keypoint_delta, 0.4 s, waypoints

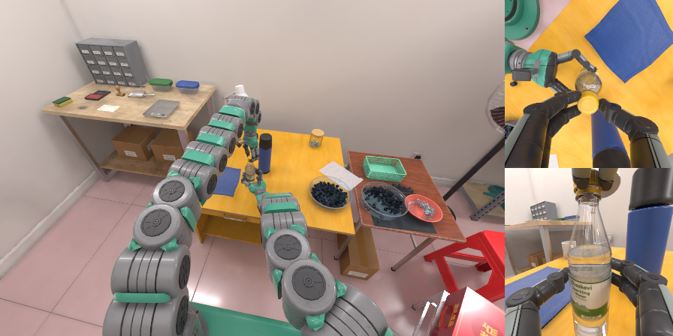R -14 837 816, -36 0 93, 93 1 36, 48, tips 0 -32 143, 12 34 147, -12 33 147. L -9 725 823, 0 100 0, -56 0 83, 20, tips 0 20 145, 12 -18 146, -12 -17 146. Camera 942, 0 70 71, 100 0 0

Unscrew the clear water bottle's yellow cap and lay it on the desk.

R498500499517501507489500495t500526492i500472491m500473492 L494498497503500483496501516t500470485i500524490m500522490
